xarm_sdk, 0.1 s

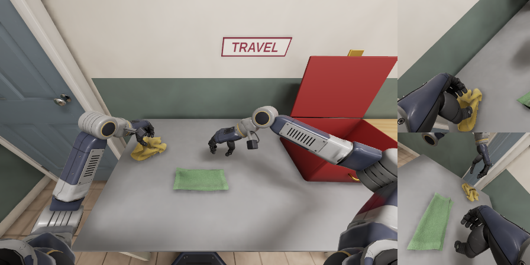R 489 -95 952, 1 2 -100, 29 96 2, 42, tips 15 19 124, 21 76 125, 4 75 125, -12 75 122, -27 78 109. L 537 228 984, 13 -4 -99, -96 24 -14, 33, tips 15 -23 124, 21 -71 126, 4 -71 126, -13 -71 121, -28 -73 109. Base. Head 0 42. Camera 118 1 1405, 74 0 -67, 0 -100 0
right.set_servo_cartesian([488.7, -95.1, 951.8, 178.6, 0.2, 163.1])
right.set_gripper_position(369)
right.move_thumb(14.9, 18.7, 123.9)
right.move_index(20.8, 75.8, 125.1)
right.move_middle(3.9, 75.0, 125.0)
right.move_ring(-12.3, 75.3, 122.1)
right.move_little(-27.4, 77.9, 109.4)
left.set_servo_cartesian([536.7, 227.7, 983.8, -172.1, -0.1, -104.2])
left.set_gripper_position(293)
left.move_thumb(15.0, -22.8, 124.2)
left.move_index(21.3, -70.9, 125.6)
left.move_middle(4.0, -70.9, 125.6)
left.move_ring(-12.6, -71.0, 121.5)
left.move_little(-27.7, -73.2, 109.0)
base.move(0.0, 0.0, 0.0)
head.move(0.0, 42.0)

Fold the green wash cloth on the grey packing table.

right.set_servo_cartesian([487.9, -97.2, 947.7, 178.4, 0.1, 156.8])
right.set_gripper_position(320)
right.move_thumb(14.8, 21.7, 123.9)
right.move_index(20.8, 73.5, 125.1)
right.move_middle(3.9, 72.2, 125.0)
right.move_ring(-12.3, 71.9, 122.0)
right.move_little(-27.4, 74.5, 109.4)
left.set_servo_cartesian([527.4, 209.4, 973.6, -172.8, 0.2, -104.2])
left.set_gripper_position(300)
left.move_thumb(15.0, -22.1, 124.2)
left.move_index(21.3, -70.9, 125.8)
left.move_middle(4.0, -70.8, 125.6)
left.move_ring(-12.4, -71.3, 121.1)
left.move_little(-27.6, -73.8, 109.0)
base.move(0.0, -0.1, 0.0)
